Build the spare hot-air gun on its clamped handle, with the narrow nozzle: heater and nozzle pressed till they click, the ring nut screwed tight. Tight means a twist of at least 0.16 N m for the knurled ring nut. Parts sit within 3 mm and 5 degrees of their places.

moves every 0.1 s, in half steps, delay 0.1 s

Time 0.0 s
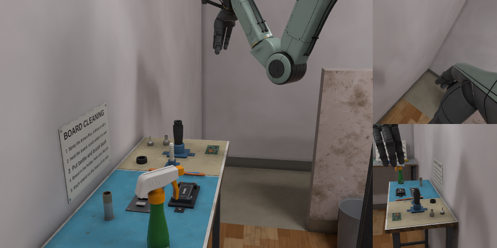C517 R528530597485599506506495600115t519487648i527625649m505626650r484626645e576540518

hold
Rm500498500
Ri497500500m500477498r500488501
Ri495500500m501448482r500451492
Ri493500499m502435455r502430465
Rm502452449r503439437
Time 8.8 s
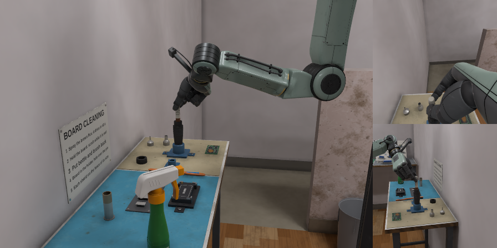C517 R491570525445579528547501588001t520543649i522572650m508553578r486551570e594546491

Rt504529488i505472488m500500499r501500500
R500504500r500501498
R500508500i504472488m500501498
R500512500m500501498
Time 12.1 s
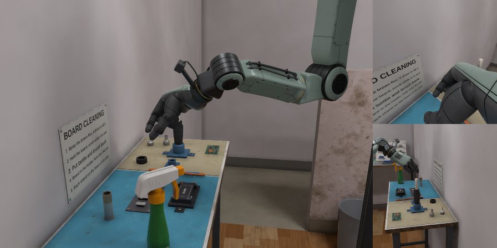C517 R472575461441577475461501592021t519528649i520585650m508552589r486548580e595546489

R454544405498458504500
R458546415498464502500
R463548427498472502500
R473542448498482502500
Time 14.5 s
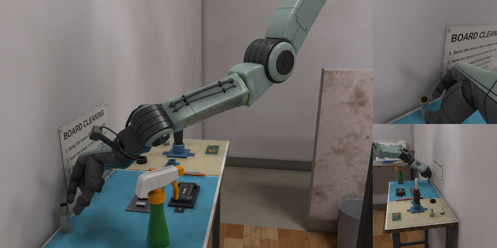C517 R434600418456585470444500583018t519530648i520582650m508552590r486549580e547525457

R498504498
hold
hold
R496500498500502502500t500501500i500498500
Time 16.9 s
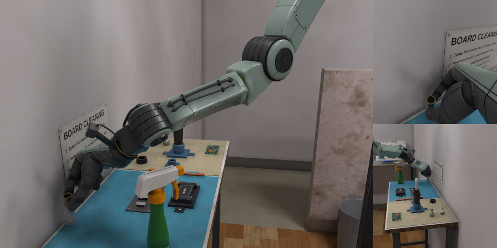C517 R436594421452583472450500586006t519538648i521573650m508553583r486549574e551529459

R535466557500510500500i501493499m500500496r500501497
R541462571500514500500
R546458583500518502500m500501497r500501497
R550456589500522502500
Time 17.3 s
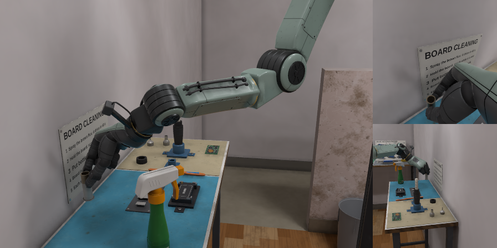C517 R445585437449583477458500591006t519538648i521573651m508553579r486550571e563537469

R552456593500524500500
R552458595500526500500
R552458595502528500500
R550458597502528500500
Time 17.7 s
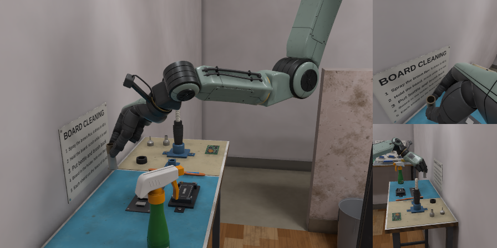C517 R456575458446583486476501597007t519538648i521573651m508554578r486550569e573542477

R550458597502528500500
R552460597502530498500
R552460597502530498500
R552462597502528500500
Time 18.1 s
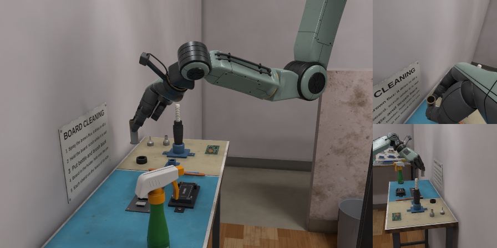C517 R466567477444583496494501600006t519538648i521573651m508554578r486550569e580544483

R552462597502528500500
R552462599502528500500
R552464601502526500500
R552466601502524500500
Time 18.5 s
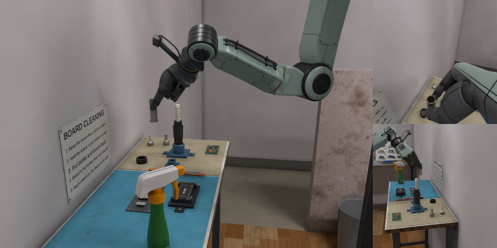C517 R479558501445583508516501599006t519538648i521573651m508554578r486550569e586545488

R550468597502520500500
R548472591502518500500
R539484577502514500500
R527496556502510500500
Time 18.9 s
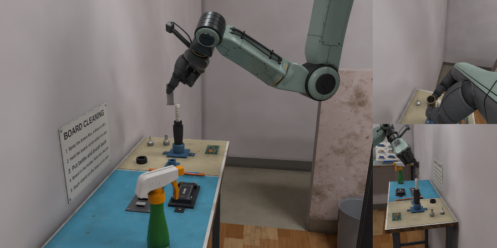C517 R489552519446583515527501596006t519538648i521573651m508554578r486550569e592546490

R515506532
R506514512
R500512502
hold
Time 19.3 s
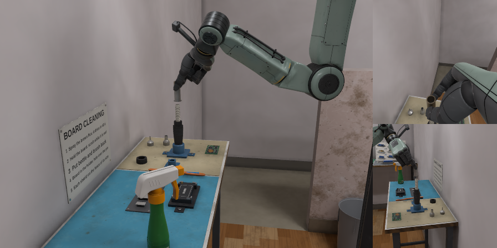C517 R492554525447583517530500595007t519538648i521573651m508554578r486550569e594546491

R500500500500502500500
hold
Rt502507499
R500502502502500500500
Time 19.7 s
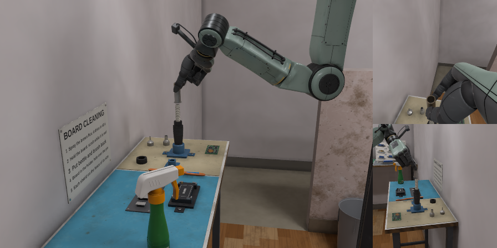C517 R492555525447583517531500595007t519538648i521573651m508554578r486550569e594546491

R502510502506500504500
R502520502506500504500
R502530500
R500540500
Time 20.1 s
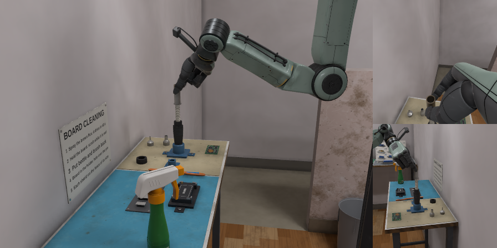C517 R492558526446582520531497595007t520538649i521573651m508554578r486550569e597546491

R500550500
R500552500
R502544500
R502528500
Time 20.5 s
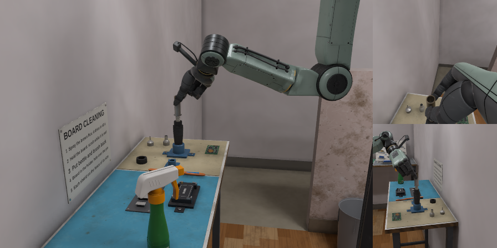C517 R492568526446581520531497595007t520538649i521573651m508554578r486550569e600546491

R500512500
hold
hold
Rt500506498
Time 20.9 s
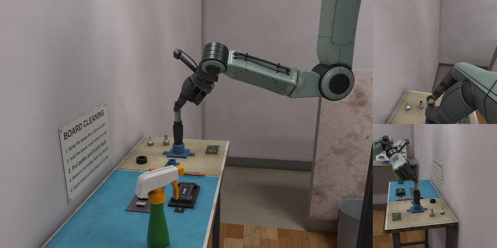C517 R492571526445581520531498595006t521538649i521573651m508554578r486550569e601546491

Rt500501500i500501500m500498505
Rt500488503i501516503m499498525r500500502
Rt499469502i503531502m497524559r500499505
Rt499453498i507540500m497556565r500498508
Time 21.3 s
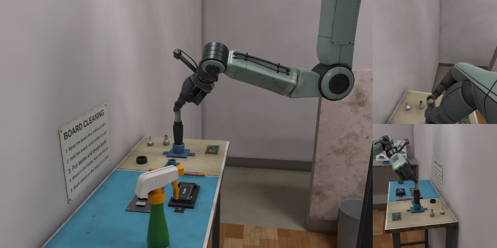C517 R492571526445581520531498595025t520526651i522588653m507552606r486550571e601546491

Rt500462496i507529498m501566544r500498508
Ri506520497r500499506
Ri504512497m502521501
Rt500497500m501512500
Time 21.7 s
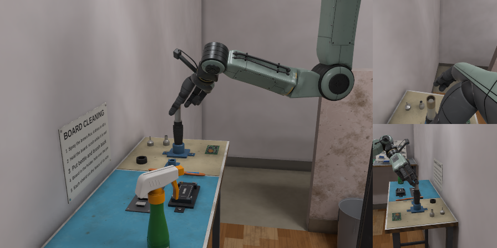C517 R492571526445581520531498595113t520489648i530623650m508619650r486548580e601546491

hold
R502496500t499507501i500498500m500496500
R508482498t500511501i500494500m500489499
R510464492500498498500t500512501i500491500m500489500
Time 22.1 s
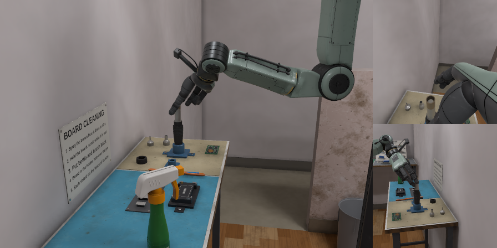C517 R493569526445581520531498595106t519494649i531620651m508618650r486548580e601546491

R494442484500488492500t500511500i500491499m500491500
R468436475502478484500t500510500i500491499m500491500
R435460467502470476500t500511500i500491500m500489500
R413494466503464472500t500511500i500490500m500489500
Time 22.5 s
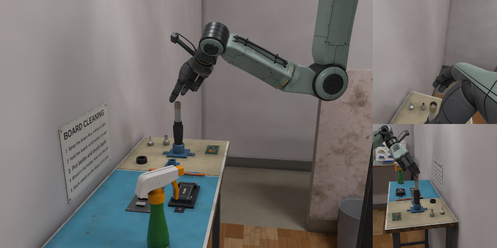C517 R484558519455588511512493599077t520509649i531607650m508604650r486548580e591546490

R411522468503462472500t500511500i500489500m500489500
R421540471501460472500t500510500i500489500m500489500
R434552477501460472500t500508500i500489500m500495500
R444564481501460470500t500502500i500495500m500496500
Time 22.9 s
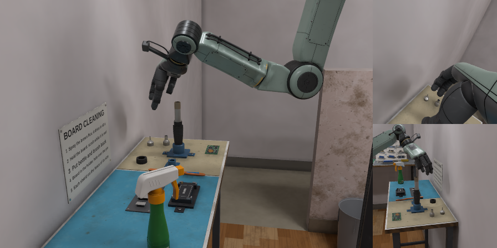C517 R469566513472596503484492598055t520519649i531595650m508593650r486548580e576543489

R452576485501460472500t500502500i500496500m500498500
R460586489502462474500i500499500r500500499
R472592493502466476500t500505499i500497500m500496499r500500497
R482588494502470480500t500500499i500499500m500499500r501500500
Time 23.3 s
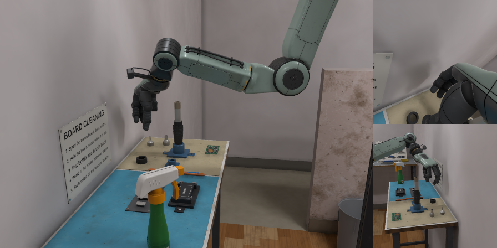C517 R461587510495600500453498588048t520523648i531591650m508589649r486548578e568541489

R492566496502480488500t500499500r500500501
R498544500500490494500t500498500r500500502
R500522500m500501500
R502506500
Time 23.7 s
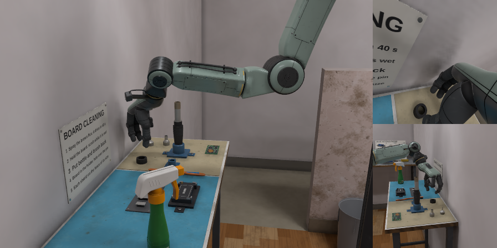C517 R460595510500600500446500584050t520521648i531590650m508590650r486548580e566540490

R502500500500500500500
hold
hold
R498518502
R496536502
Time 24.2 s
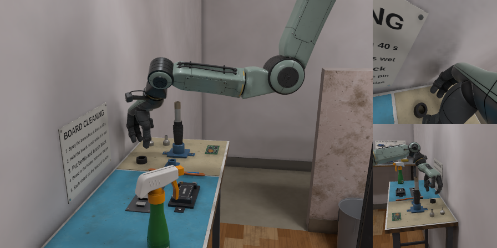C517 R460596510500600500446500584050t520521648i531590650m508590650r486548580e566540490

R496550500
R498556500
R500550500
R500536500
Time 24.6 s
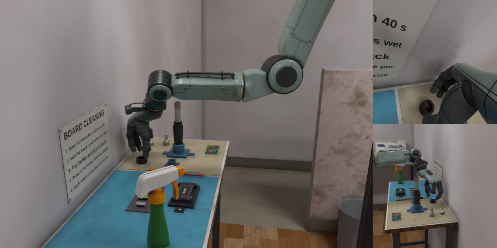C517 R459607510501600500446501584050t520521648i531591650m508591650r486548580e564540490

R500518500
hold
hold
Rt500501500i500499500m500499500
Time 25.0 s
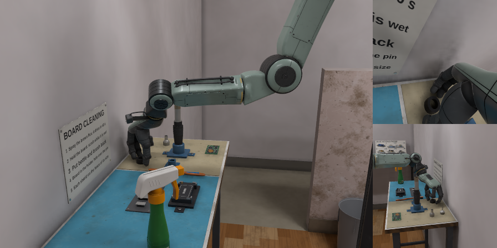C517 R459610510500600500446500584050t520521648i531590650m508590650r486548580e564540490

Rt500504500i500495500m500495500
hold
Rt500504500i500495500m500495500
Rt500503500i500495500m500495500
Rt500503500i500495500
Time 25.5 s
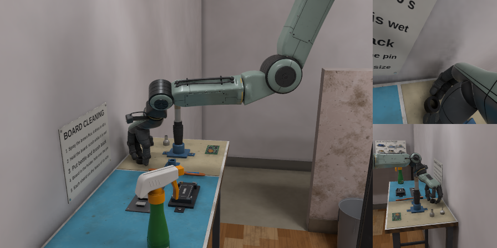C517 R459610510500600500446500584041t520525648i531585650m508585650r486548580e564540490

Rt500503500i500495500m500495500
Rt500503500i500495500m500495500
Rt500503500i500495500
Rt500504500i500495500m500495500
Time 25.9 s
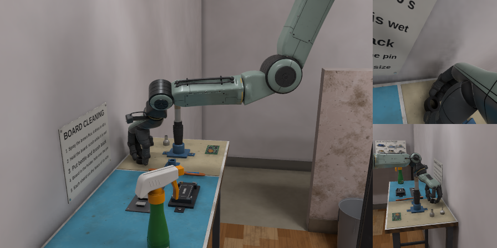C517 R459610510500600500446500584032t520528648i531580650m508579650r486548580e564540490

Rt500499500i500495500m501500500
Rt500501500i500499500m500499500
Rt500505499i500498499m500498499r500500499
Rt500510498i499497498m499496498r500500496
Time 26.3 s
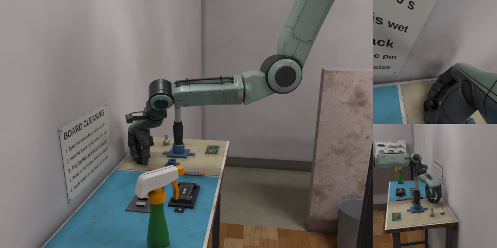C517 R459610510500600500446500584030t520528649i531577650m508578650r486548580e564540490

R500498500t500508499i499497499m500497499
R500484500500496500500m500497499r500500496
R502464500500490500500t501507499r500500497
R508446500500476500500i500496499m500496499r500500497
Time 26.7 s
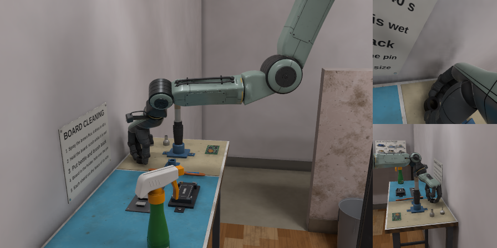C517 R459608510500600500444500583028t520530649i530577650m508578650r486548575e566541490

R514434500500462500500r500501497
R518434502500456500500t501508499r500501497
R516438502500452500500t501509498i499495499r500501497
R516444504500452500500t501510498m500495498r500501497
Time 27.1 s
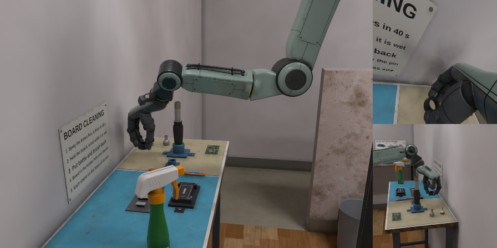C517 R462594510500600500423500564028t520530649i531577650m508577650r486549571e575543492

R516448506498452500500r500501497
R518450506498452500500r500501498
R520448508500452500500r500502498
R522450510500452498500
